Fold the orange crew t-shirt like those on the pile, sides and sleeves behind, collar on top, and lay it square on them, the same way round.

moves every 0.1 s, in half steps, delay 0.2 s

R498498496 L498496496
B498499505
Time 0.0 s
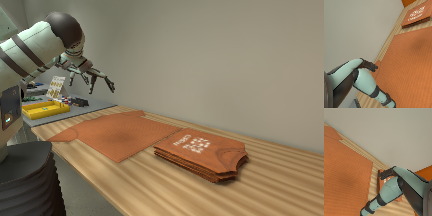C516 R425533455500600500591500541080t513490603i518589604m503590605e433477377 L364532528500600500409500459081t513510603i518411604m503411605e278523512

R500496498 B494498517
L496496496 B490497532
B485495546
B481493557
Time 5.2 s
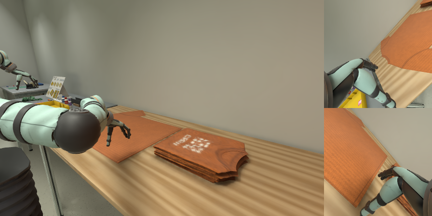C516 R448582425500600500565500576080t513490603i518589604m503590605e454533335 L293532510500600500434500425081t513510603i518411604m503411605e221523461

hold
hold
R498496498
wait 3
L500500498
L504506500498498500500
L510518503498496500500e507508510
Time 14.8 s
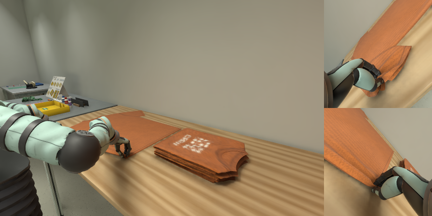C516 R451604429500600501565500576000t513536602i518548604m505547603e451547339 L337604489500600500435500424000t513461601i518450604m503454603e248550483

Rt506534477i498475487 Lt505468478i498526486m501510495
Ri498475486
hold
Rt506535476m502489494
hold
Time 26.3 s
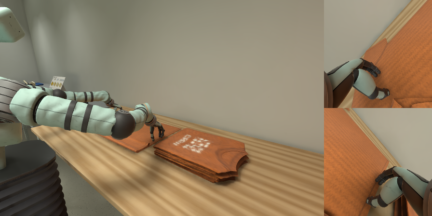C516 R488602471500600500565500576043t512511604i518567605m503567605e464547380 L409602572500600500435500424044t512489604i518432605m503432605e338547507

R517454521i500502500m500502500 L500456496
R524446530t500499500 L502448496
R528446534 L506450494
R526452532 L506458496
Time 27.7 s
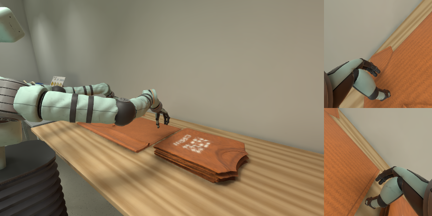C516 R496587480500600500565500576048t513509604i518570605m503570605e463540390 L411588571500600500435500424048t512491604i518431605m503430605e336542509

hold
R498494498 L496494496
hold
Re504506504 L496494496e500508506
Re510512503 Le495518512
R498496498e512518503 Le495524516
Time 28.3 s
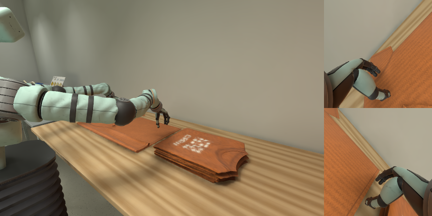C516 R496587480500600500565500576048t513509604i518570605m503570605e463539390 L411588571500600500435500424048t512491604i518431605m503430605e337542509

R498492500e514518503 L500492500e495524516
Re514520503 L498492498e495528518
Re516524503 Le495530520
R498492498e518526503 Le497532520
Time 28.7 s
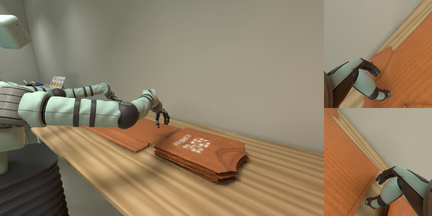C516 R496587480500600500565500576048t513509604i518570605m503570605e466543389 L412588571500600500435500424048t512491604i518431605m503430605e334547512

Re518528505 Le499534522
Re518528505 Le501534522
Re518528507 Le501534522
Re518530507 Le503534520
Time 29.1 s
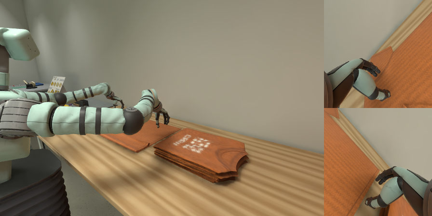C516 R495587480500600500565500576048t513509604i518570605m503570605e470548388 L411588571500600500435500424048t512491604i518431605m503430605e331555517

R498494498e515530509 Le505534520
Re515528509 Le507532518
Re513526509 L498496498e509530517
R498496498e511524511 L498498498e509526515
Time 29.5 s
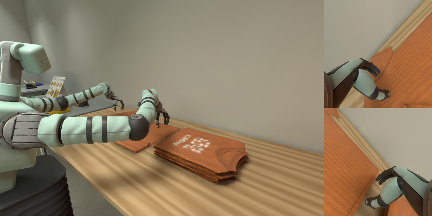C516 R496587480500600500565500576048t513509604i518570605m503570605e475554389 L411588571500600500435500424048t512491604i518431605m503430605e330562523

R498498498e509522511 Le509522513
Re507518510 Le509518509
R500498498 L498498498
R500500498e501512510 L498500498e508510502
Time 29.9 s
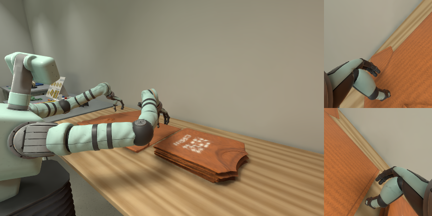C516 R496587480500600500565500576048t513509604i518570605m503570605e478559389 L411588571500600500435500424048t512491604i518431605m503430605e331568526

hold
R498500500
R498496500
hold
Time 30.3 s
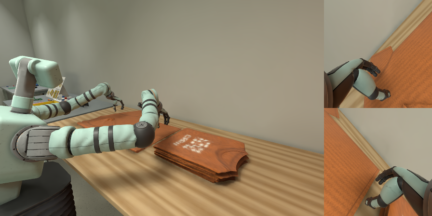C516 R496587480500600500565500576048t513509604i518570605m503570605e479561390 L411588571500600500435500424048t512491604i518431605m503430605e331570528

hold
hold
R494500502 L492498498 B501500498
R488498503500498500500 L482498495500498500500 B504501496
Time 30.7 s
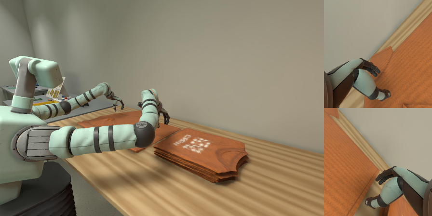C516 R496587480500600500565500576048t513509604i518570605m503570605e479561390 L411588571500600500435500424048t512491604i518431605m503430605e331570527

R482498505500496500500 L472498494500496500500 B506501492
R477500511500496500500 L462500498500496500500 B508502489
R473498510500494500500 L454498495500494500500 B510502486
R467498512500494500500 L446498495498494500500 B512502484
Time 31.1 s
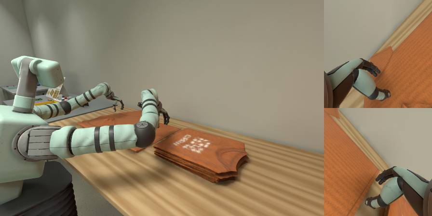C516 R495587480500600500565500576048t513509604i518570605m503570605e479561390 L411588571500600500435500424048t512491604i518431605m503430605e330571529

R463498512500494500500 L442498492498494500500 B513503483
R461498514500492500500 L438498492500492500500 B514503481
R459496515500492500500 L434498492500492502500 B515503480
R461498514500492500500 L436498492498492502500 B514503481
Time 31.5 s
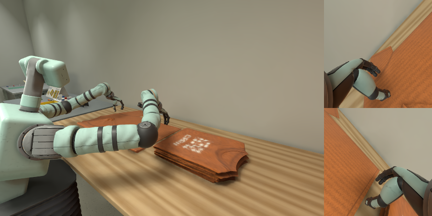C516 R495587480501600500566500575048t513509604i518570605m503570605e481561390 L411588571501600500435501424048t512491604i518431605m503430605e328571535

R463498514500492502500 L440496492498492500500 B514503481
R465496512500494502500 L444496490500494500500 B513502483
R469498510500494500500 L450496493500494502500 B511502485
R474498506500494500500 L458496493498494502500 B510502487
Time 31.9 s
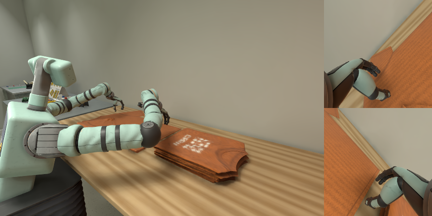C516 R496587480500600500566500575048t513509604i518570605m503570605e484561390 L412588571501600500435501424048t512491604i518431605m503430605e326570542

R480496505502496500500 L466496496 B508502490
R488498505 L478498497500498500500 B505501493
R492496501500498500500 L488496497
hold
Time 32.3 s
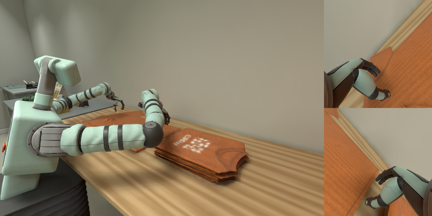C516 R496587480500600500566500575048t513509604i518570605m503570605e486561390 L412589571500600500434500425048t512491604i518431605m503430605e325567546

L498496496
hold
hold
hold
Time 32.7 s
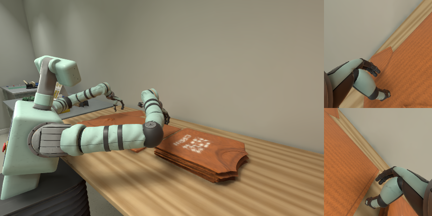C516 R496587480500600500565500576048t513509604i518570605m503570605e486561390 L412588571500600500435500424048t512491604i518431605m503430605e325566546

hold
R502496500 L502496500
R515498517 L521498519
R528500534 L540498539
